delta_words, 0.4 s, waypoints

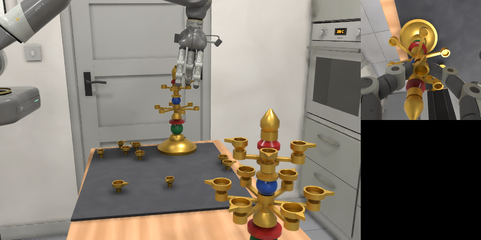R 27 157 1210, -12 99 1, -6 0 -100, 21, tips 0 -23 176, 30 95 176, 0 21 178, -30 95 176. Base. Camera 438, 0 25 97, 100 2 0

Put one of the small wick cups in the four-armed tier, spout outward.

R right 0 open 10t500495500i500500500m500505500r500500500
